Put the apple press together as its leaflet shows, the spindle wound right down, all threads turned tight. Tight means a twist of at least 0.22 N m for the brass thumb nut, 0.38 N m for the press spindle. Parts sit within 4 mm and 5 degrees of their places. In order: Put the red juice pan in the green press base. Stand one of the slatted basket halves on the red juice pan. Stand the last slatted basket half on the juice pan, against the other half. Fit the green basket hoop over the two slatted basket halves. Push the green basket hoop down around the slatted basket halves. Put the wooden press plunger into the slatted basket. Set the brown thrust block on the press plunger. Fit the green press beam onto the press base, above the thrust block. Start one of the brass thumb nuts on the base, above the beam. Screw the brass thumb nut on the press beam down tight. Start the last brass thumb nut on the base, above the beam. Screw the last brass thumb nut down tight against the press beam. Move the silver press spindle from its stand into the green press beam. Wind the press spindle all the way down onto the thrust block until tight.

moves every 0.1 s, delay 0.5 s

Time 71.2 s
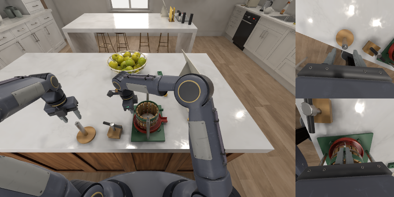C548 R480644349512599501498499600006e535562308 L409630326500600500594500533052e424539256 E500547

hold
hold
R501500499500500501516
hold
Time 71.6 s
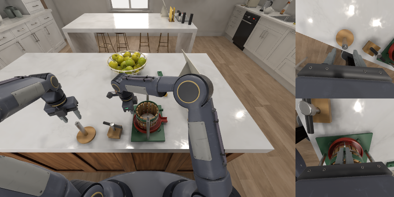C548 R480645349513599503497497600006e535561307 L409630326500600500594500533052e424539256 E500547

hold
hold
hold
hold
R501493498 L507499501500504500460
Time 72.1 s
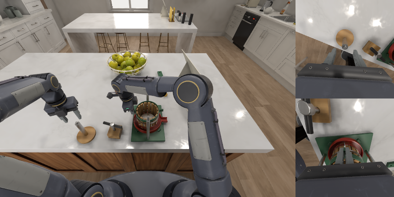C548 R480646349513599503497497600006e535562307 L409630327500600500594500533052e424539256 E500547

R501482498 L518499505501509500460
R510475499500500502500 L531500509502517500460
R526475499500500504500 L542500513502526500500
R542480499499500507478 L547499515502532500500
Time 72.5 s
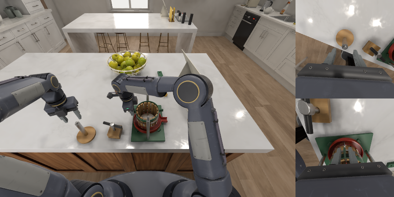C548 R480646349513599503497497600022e535562307 L409630327500600500594500533052e424539256 E500547

R549488498499500509500 L545499514503533500460
R552493498499500511500 L542500513503534500472
R552494498498500512500 L540500512503534499500
R550494499498500511500 L539500512503533498500
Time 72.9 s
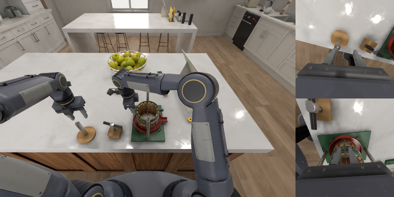C548 R483638349511599503497497600022e538559306 L418630330500600502599500514050e425539257 E500547

R546495499499500508500 L539500512503533498500
R533500498499500506500 L538500511502533498500
R519506498 L539500511502534498500
R508507499500500501500 L539500512502533498500
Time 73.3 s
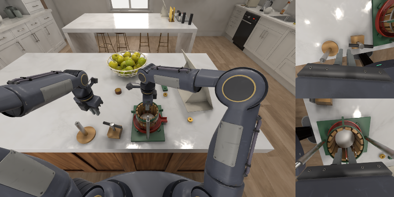C548 R504633349496600502498498600009e558552299 L437630337502600505593500464012e427539262 E500547

L541500513501533497500
L544500512501532497500
R500500499 L544501512501529497500
L534503509501522498500
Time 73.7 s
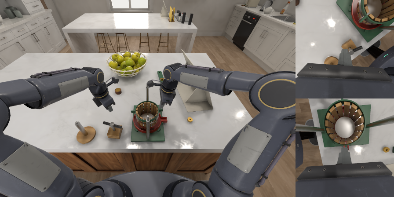C548 R521633349484599500498500600000e574549290 L454630342507600506563500423000e429540269 E500547

L519508505501512499500
L508508501500506499500
L502504500
hold
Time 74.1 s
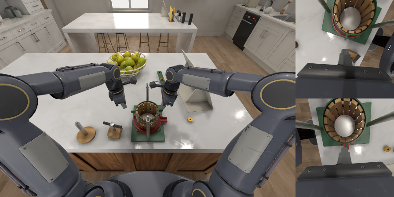C548 R522634349484599500498499600000e576549290 L472631348513599502519500402000e434542279 E500547

hold
hold
hold
hold
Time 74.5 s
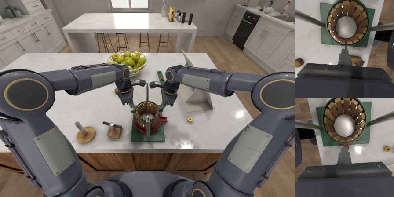C548 R522635349484599500498500600000e575549290 L480634350515599500502499400000e437545286 E500547

R499499499 L499499498
hold
R499499499 L499500499
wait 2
R500505499 L500505499
R500511499 L500511499
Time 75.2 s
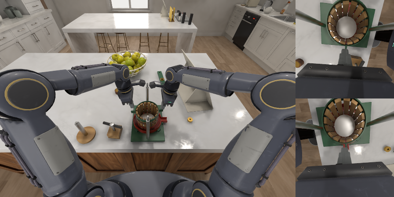C548 R522634349484599500498500600000e575549290 L480634350515599500502499400000e437545286 E500547

R500512499 L499512499e505501504
R500510499 L500510499e505501503
R500509498 L501508498
R499509499 L500508498
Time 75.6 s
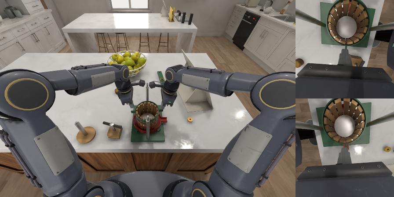C548 R521635349484599500498499600000e575549290 L480634350515599500502500400000e437545286 E500547

R499509499 L499508499
R499509498 L499509499
R499510498 L500509499
R499510499 L500509499
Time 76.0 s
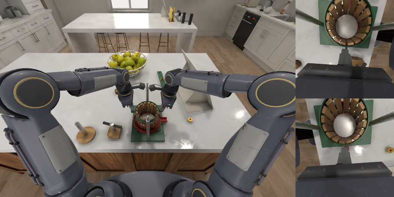C548 R522640349484599500498499600000e575550292 L480639350515599500502499400000e438546288 E500547

R499510499 L500508499
R499509498 L500507499
R499510499
hold
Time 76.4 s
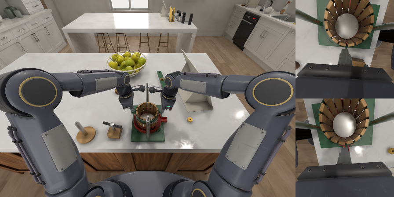C548 R521643349484599500498499600000e575551293 L480643350515599500502499400000e438547289 E500547

hold
R499504498 L500501499500500500500
R499496498 L499494499
R500485498 L499483498
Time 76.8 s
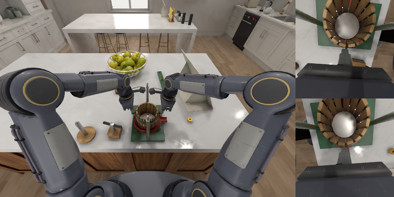C548 R521645350484599501498498600000e575552295 L480645351515599500502500400000e439547291 E500547

R504473496500501500500 L495474496
R519466488500509499500 L478477490500501501500
R534464481499517497500 L459484485500503502540
R542466477499524496500 L449491482500504503540
R546467476498528495500 L445494481500505503540
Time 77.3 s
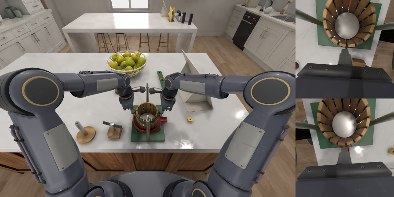C548 R521644349484599500498500600000e575552294 L479644350515599500502500400000e439547290 E500547

R545468476497529494500 L446495481500505504540
R545468476497529494500 L445495482500505504538
R541471478497525496500 L446495482500505504500
R537475480497521497500 L445495481500506504500
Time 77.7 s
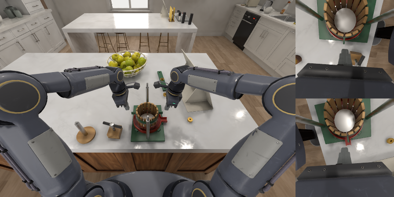C548 R529631345486599502511500599000e578546282 L470635347514599500500500400000e433544282 E500547

R528481485498514497500 L444494481500506504500
R517488490498508498500 L446494482501505504500
R508494495 L451495484501504504500
L459496486500503503500
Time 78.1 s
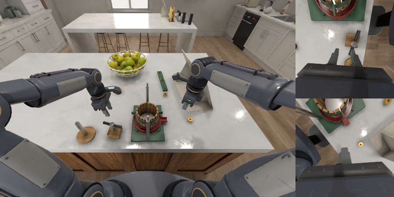C548 R549617335495600503551500586000e581540262 L446633339509600500493500400043e426541270 E500547

L471497489
L480498492500501501500
L491499496
hold
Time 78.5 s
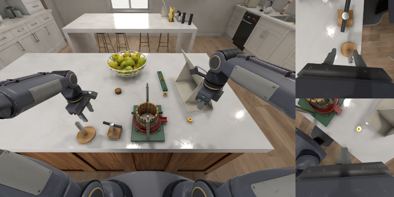C548 R561608329499600500569501572000e581539253 L422630332503600500484500401052e422540260 E500547

hold
L501499499
hold
hold
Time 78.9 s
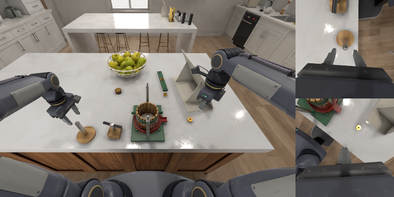C548 R562608329499600500570501572000e581539253 L408629327501600500481500402052e421540256 E500547

L501499499
hold
hold
hold
L501508499
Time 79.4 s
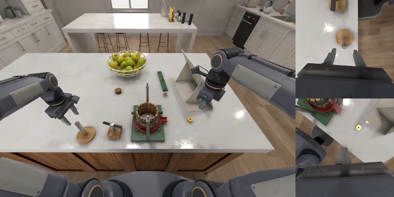C548 R562608329499600500570501572000e581539253 L408629327500600500481500402052e421540256 E500547

L502517499501500501500
L501522499
L500523498
L500523498
L500523498
L500519499
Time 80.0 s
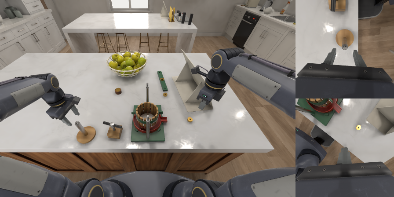C548 R562608329499600500570501572000e581539253 L408632327500600500481500402052e421540257 E500547

L500513499
L500506499
hold
hold
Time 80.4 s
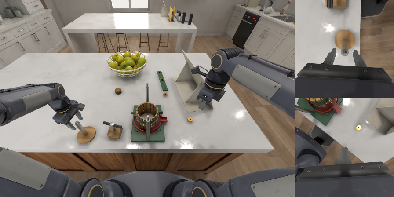C548 R562608329499600500570501572000e581539253 L409642327500600500481500402052e421541261 E500547

L500499499500499500460
L500499499500499500460
L501500499500500500460
hold
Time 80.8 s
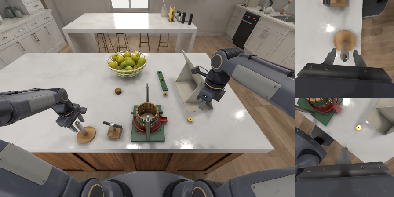C548 R562608329499600500570501572000e581539253 L408647327500600500481500402052e420542264 E500547

L500499499500500500460
L500499499500500500466
hold
hold
L500497499
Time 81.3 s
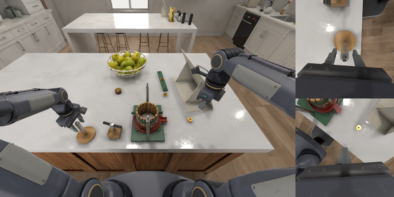C548 R562608329499600500570501572000e581539253 L408647327500600500482500402042e420542264 E500547

L500487499
L500477499
L501475499
L501478500
L500487500
hold
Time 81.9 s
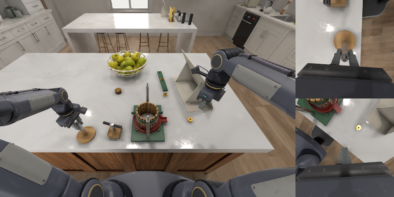C548 R562608329499600500570501572000e581539253 L408647327500600500482500402023e420542264 E500547

hold
hold
hold
L501486498
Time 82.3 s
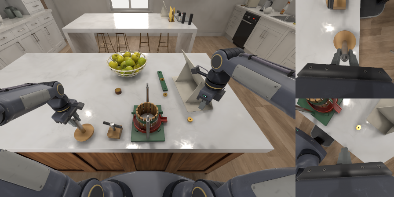C548 R562608329499600500570501572000e581539253 L409638327500600500481500402023e421541260 E500547

L501471499
L504456500
L508447501
L518446504
L529452507
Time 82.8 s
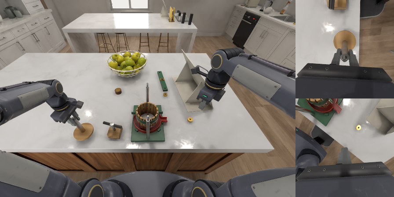C548 R562608329499600500570501572000e581539253 L408637327500600500482500402023e421541259 E500547

L542461510500499500500
L550474511500498500500
L554486512500498500500
L557494512501498500500
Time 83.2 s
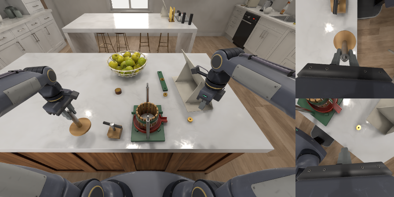C548 R562608328499600500570501572000e581539253 L410620327500600500482500402024e422540253 E500547

L558498513501498500500
L558499513500498499500
L558499513500497499500
L558499513500497500500
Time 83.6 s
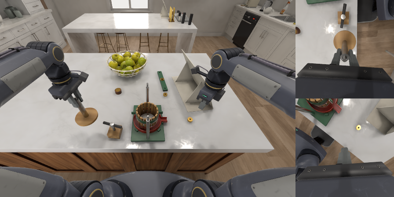C548 R562608329499600500570501572000e581539253 L427603332499600500483500401023e423539254 E500547

L558499513500498500500
L558499513500498500500e529504531
L558498513
L556499512501498499500
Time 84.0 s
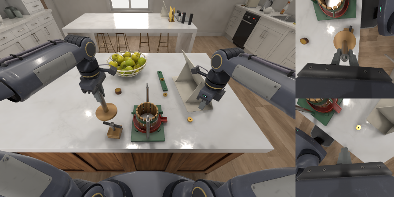C548 R562608329499600500570501572000e581539253 L452602338499600500486500401023e426540264 E500547

L549502511
L541505509500499500500
L524510505
L508513501
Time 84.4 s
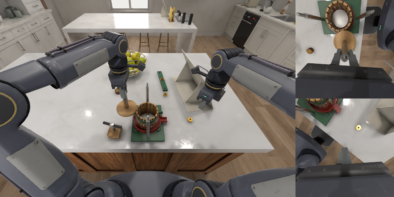C548 R562608328499600500570501572000e581539253 L477602344499600500490499400023e436541277 E500547

L499509498
L498502498
hold
hold
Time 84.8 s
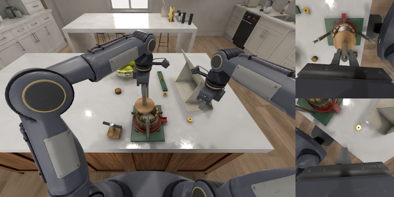C548 R562608328499600500570501572000e581539253 L499604349499600500492500400023e450545289 E500547

hold
hold
L498498499
L497498499
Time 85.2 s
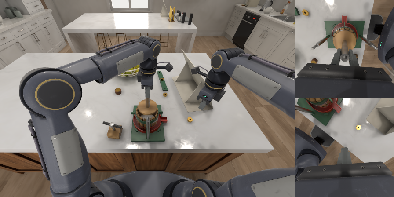C548 R562608328499600500570501572000e581539253 L501608350499600500493500400023e451546290 E500547

hold
L499499499
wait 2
L499506499
L499513498
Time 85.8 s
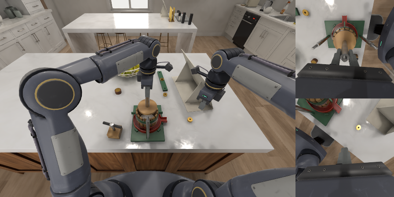C548 R562608328499600500570501572000e581539253 L501608350499600500492500400023e451546290 E500547

L499513499
L500509499
L500508499
L499510498
L499517499500499499500
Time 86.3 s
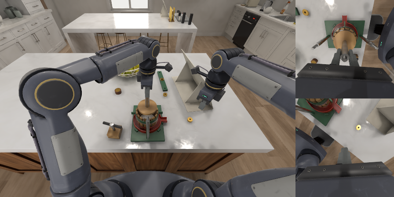C548 R562608328499600500570501572000e581539253 L501609350499600500492500400023e451546290 E500547

L499523498
L499526499500500500500
L500526499
L500527499
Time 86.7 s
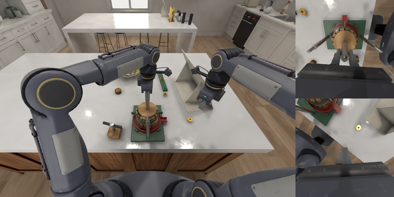C548 R562608328499600500570501572000e581539253 L501615350499600500492500400023e451546291 E500547

L499526498
L499522498
L499517499
L499511499
